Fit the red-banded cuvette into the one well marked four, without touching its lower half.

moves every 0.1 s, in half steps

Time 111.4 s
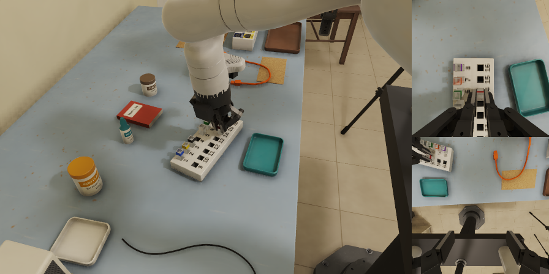C544 R565576417500600500530500595085e638484445 L505621385514597522585500448012e545520314

L500464500
L500464500
L495456498
L483448496
L461462488
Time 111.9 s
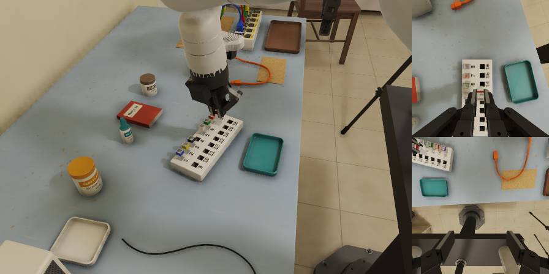C544 R565576417500600500530500595085e638484445 L502609385513597522585501448012e547517312

L442488480
L439514477
L450528481
L472534490
L490532496
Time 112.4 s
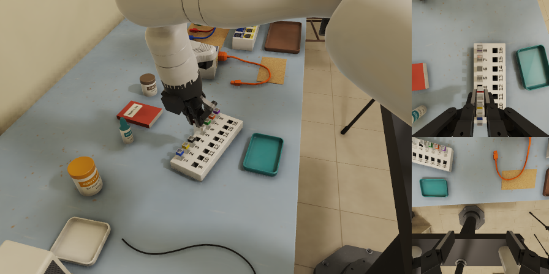C544 R565576417500600500530500595085e638484445 L490613380514596522585499448012e539527313

L497522499501500502500
L499516498
L500508500
L498502501
L500502500
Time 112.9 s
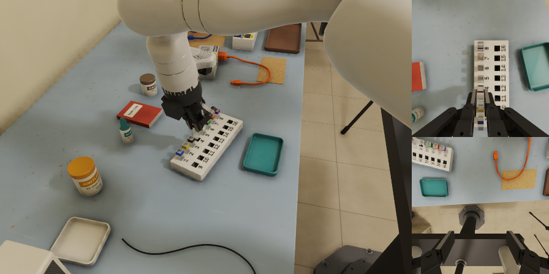C544 R565576417500600500530500595085e638484445 L490616380514597522585500448012e538527313

L500504500
hold
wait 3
L502502499
L502504499
L500506500
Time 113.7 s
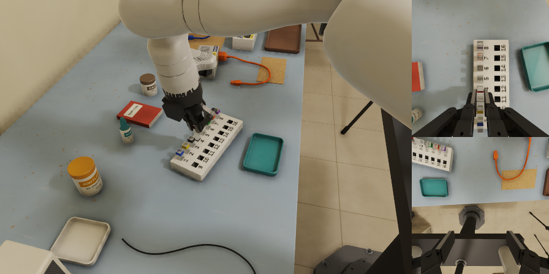C544 R565576417500600500530500595085e638484445 L490617380514597522585500448012e538527313

L498508501
L500512500
L500512500
L500510500
L500508500
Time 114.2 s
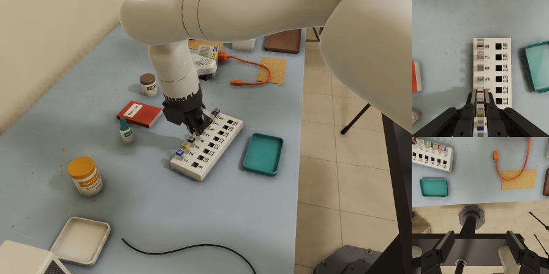C544 R565576417500600500530500595085e638484445 L490620380514597522585500448012e538528313

L500510500
L500512500
L500512500
L500508500
L500506500
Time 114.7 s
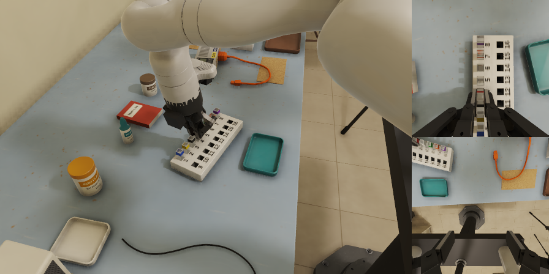C544 R565576417500600500530500595085e638484445 L490623380514597522585500448012e537529313

L500506500
hold
hold
L500504500500500500514
hold
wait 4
